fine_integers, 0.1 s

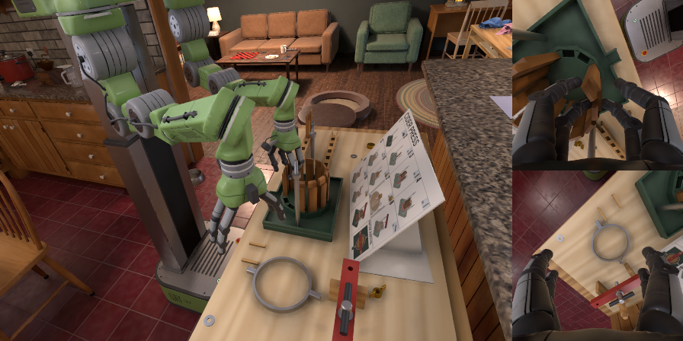R 510 -391 231, 0 0 -100, 60 80 0, 126, tips 18 -74 147, 18 74 147, -18 74 147, -18 -74 147. L 495 -54 139, 0 0 -100, -87 50 0, 46, tips 18 31 147, 18 -31 147, -18 -12 147, -18 13 147. Base. Camera 716 -755 668, -35 74 -58, 93 35 -11
50951,-39115,23111,-9888,-29797,-24,12610,1842,-7385,14667,1842,7367,14672,-1842,7368,14672,-1842,-7368,14672,49520,-5396,13935,-15762,27157,-53,4624,1843,3134,14669,1842,-3090,14701,-1842,-1230,14674,-1842,1267,14687,0,0,0

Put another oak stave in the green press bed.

50951,-39105,23122,-9891,-29802,-17,12610,1842,-7381,14669,1842,7362,14675,-1842,7362,14675,-1842,-7362,14675,49489,-5354,14059,-15762,27154,-52,4608,1843,3131,14666,1842,-3114,14694,-1842,-830,14524,-1842,867,14537,-5,-17,-1
